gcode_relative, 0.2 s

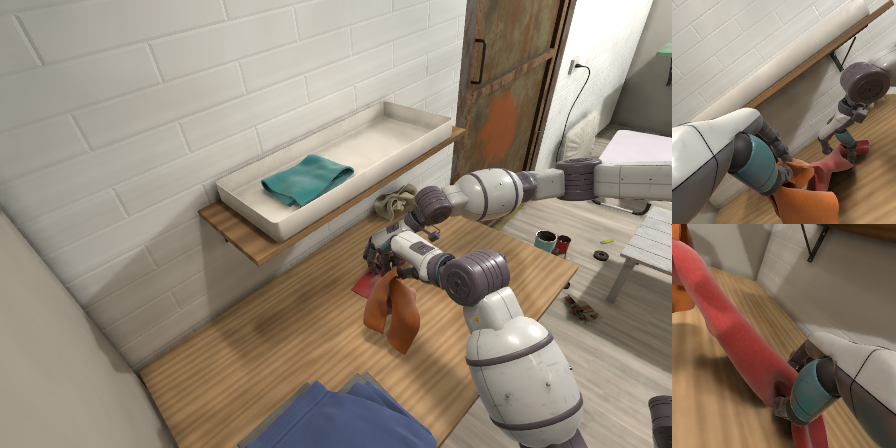R 940 -142 24, 8 12 -99, 96 26 11, 22, tips 22 38 153, 30 81 154, 6 81 154. L 849 42 222, 40 -21 -89, -75 48 -46, 0, tips 22 -50 151, 31 -70 154, 6 -72 155. Base. Camera 689 638 844, 36 -71 -61, -92 -37 -11

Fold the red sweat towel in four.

T1 G91 G1 X0.0 Y0.0 Z0.0 A0.0 B0.0 C0.0 S25.3
T2 G91 G1 X-1.4 Y3.0 Z4.2 A0.0 B0.0 C0.0 S0.0
